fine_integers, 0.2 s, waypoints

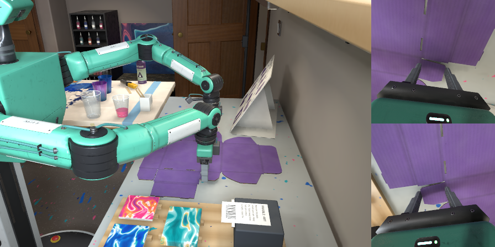R 692 -14 27, 0 6 -100, 0 100 6, 62. L 692 287 28, 0 -5 -100, 0 100 -5, 62. Base. Camera 748 -879 598, -12 90 -41, 99 13 -2
69195,-1377,2692,-29,31371,877,6198,69177,28705,2808,-30,-31358,822,6174,0,0,0

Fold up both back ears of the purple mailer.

69005,-1992,3244,23,31349,1012,5974,69092,29380,3349,-79,-31335,1071,5963,71,80,2
